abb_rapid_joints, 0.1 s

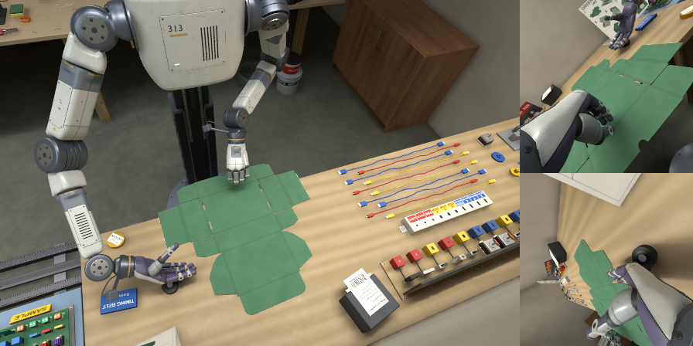R joints 25 35 -42 54 125 -66 41, 515 -175 103, -12 97 19, 42 22 -88, 96, tips 15 -12 123, 21 106 124, 4 106 125, -13 107 122, -28 104 102. L joints -32 22 -41 120 -36 -45 43, 248 60 47, 13 -4 -99, -95 29 -14, 6, tips 15 -37 124, 21 -57 125, 4 -58 125, -12 -58 122, -28 -60 109. Torso joints 847. Base. Camera 874 -139 1002, -52 26 -81, 35 93 7
T_ROB_R: MoveAbsJ [25.1,34.7,-42.3,53.8,125.3,-65.7,40.7], vmax, fine, tool0;
T_ROB_R: g_MoveTo 96.0;
T_ROB_R: Set_thumb [15.0,-12.3,123.0];
T_ROB_R: Set_index [20.7,106.2,124.0];
T_ROB_R: Set_middle [4.4,106.4,125.2];
T_ROB_R: Set_ring [-12.5,106.7,121.6];
T_ROB_R: Set_little [-28.1,104.4,102.2];
T_ROB_L: MoveAbsJ [-32.4,21.8,-40.9,120.1,-35.7,-45.1,43.0], vmax, fine, tool0;
T_ROB_L: g_MoveTo 5.6;
T_ROB_L: Set_thumb [14.6,-36.7,124.4];
T_ROB_L: Set_index [20.9,-56.9,124.9];
T_ROB_L: Set_middle [3.8,-57.6,125.2];
T_ROB_L: Set_ring [-12.5,-58.1,121.8];
T_ROB_L: Set_little [-27.7,-59.6,109.0];
Set_torso [846.7];
Set_base [0.0,0.0,0.0];

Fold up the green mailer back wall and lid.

T_ROB_R: MoveAbsJ [25.1,34.8,-42.4,53.9,125.2,-65.6,40.8], vmax, fine, tool0;
T_ROB_R: Set_thumb [14.9,-12.0,123.1];
T_ROB_R: Set_index [21.1,105.6,124.2];
T_ROB_R: Set_middle [4.4,105.5,125.4];
T_ROB_R: Set_ring [-12.6,106.7,121.6];
T_ROB_L: MoveAbsJ [-31.8,20.9,-40.3,117.4,-36.3,-43.5,44.1], vmax, fine, tool0;
T_ROB_L: g_MoveTo 5.8;
T_ROB_L: Set_thumb [14.7,-36.3,124.5];
T_ROB_L: Set_index [20.9,-57.1,125.0];
T_ROB_L: Set_middle [3.9,-57.5,125.7];
T_ROB_L: Set_ring [-12.5,-58.0,121.8];
Set_base [0.0,-0.2,0.0];
